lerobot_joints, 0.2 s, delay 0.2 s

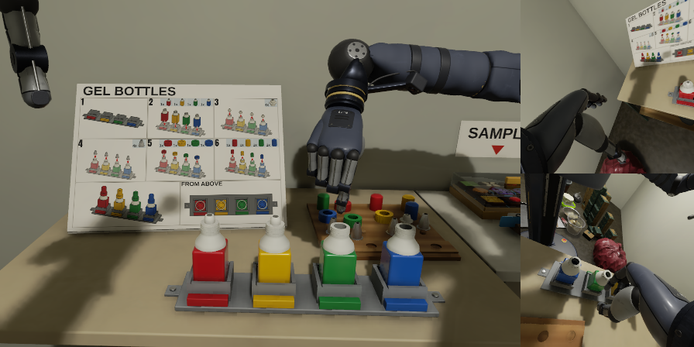R joints 82 51 -80 94 121 -82 -73, 476 -187 128, 0 0 -100, -41 91 0, 15, tips 15 26 124, 15 67 126, 7 44 74, -10 40 66, -22 39 59. L joints 101 53 -67 111 76 -96 54, 523 227 323, 0 0 -100, -100 0 0, 96, tips 15 12 123, 21 -106 124, 4 -106 125, -13 -107 122, -28 -104 102. Torso joints 587. Base. Camera 201 323 351, 62 -72 -31, -75 -66 2
{"right_j1.pos": 82.4, "right_j2.pos": 51.5, "right_j3.pos": -80.1, "right_j4.pos": 94.5, "right_j5.pos": 120.8, "right_j6.pos": -82.2, "right_j7.pos": -72.7, "right_grip.pos": 15, "right_thumb_x.pos": 15.1, "right_thumb_y.pos": 25.9, "right_thumb_z.pos": 124.5, "right_index_x.pos": 15.2, "right_index_y.pos": 67.1, "right_index_z.pos": 125.5, "right_middle_x.pos": 6.6, "right_middle_y.pos": 43.9, "right_middle_z.pos": 74.2, "right_ring_x.pos": -9.7, "right_ring_y.pos": 40.0, "right_ring_z.pos": 65.7, "right_little_x.pos": -21.7, "right_little_y.pos": 39.0, "right_little_z.pos": 59.2, "left_j1.pos": 100.7, "left_j2.pos": 53.2, "left_j3.pos": -67.2, "left_j4.pos": 110.6, "left_j5.pos": 76.0, "left_j6.pos": -96.4, "left_j7.pos": 53.5, "left_grip.pos": 100, "left_thumb_x.pos": 15.1, "left_thumb_y.pos": 12.0, "left_thumb_z.pos": 123.1, "left_index_x.pos": 21.1, "left_index_y.pos": -105.7, "left_index_z.pos": 124.2, "left_middle_x.pos": 4.0, "left_middle_y.pos": -106.2, "left_middle_z.pos": 125.3, "left_ring_x.pos": -12.5, "left_ring_y.pos": -106.9, "left_ring_z.pos": 121.5, "left_little_x.pos": -28.1, "left_little_y.pos": -104.4, "left_little_z.pos": 102.2, "t1.pos": 587.4, "forward.pos": 0.0, "left.pos": 0.0, "turn_left.pos": 0.0}

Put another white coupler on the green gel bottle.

{"right_j1.pos": 79.4, "right_j2.pos": 63.8, "right_j3.pos": -80.0, "right_j4.pos": 97.1, "right_j5.pos": 122.1, "right_j6.pos": -85.4, "right_j7.pos": -82.3, "right_grip.pos": 15, "right_thumb_x.pos": 15.5, "right_thumb_y.pos": 26.6, "right_thumb_z.pos": 124.5, "right_index_x.pos": 14.8, "right_index_y.pos": 66.7, "right_index_z.pos": 125.6, "right_middle_x.pos": 6.6, "right_middle_y.pos": 43.9, "right_middle_z.pos": 74.2, "right_ring_x.pos": -9.7, "right_ring_y.pos": 40.0, "right_ring_z.pos": 65.8, "right_little_x.pos": -21.5, "right_little_y.pos": 38.9, "right_little_z.pos": 59.2, "left_j1.pos": 100.6, "left_j2.pos": 53.3, "left_j3.pos": -67.2, "left_j4.pos": 110.6, "left_j5.pos": 75.9, "left_j6.pos": -96.4, "left_j7.pos": 53.5, "left_grip.pos": 100, "left_thumb_x.pos": 15.1, "left_thumb_y.pos": 12.0, "left_thumb_z.pos": 123.1, "left_index_x.pos": 21.1, "left_index_y.pos": -105.7, "left_index_z.pos": 124.2, "left_middle_x.pos": 4.0, "left_middle_y.pos": -106.2, "left_middle_z.pos": 125.3, "left_ring_x.pos": -12.5, "left_ring_y.pos": -106.9, "left_ring_z.pos": 121.5, "left_little_x.pos": -28.1, "left_little_y.pos": -104.4, "left_little_z.pos": 102.2, "t1.pos": 587.4, "forward.pos": 0.0, "left.pos": 0.0, "turn_left.pos": 0.0}
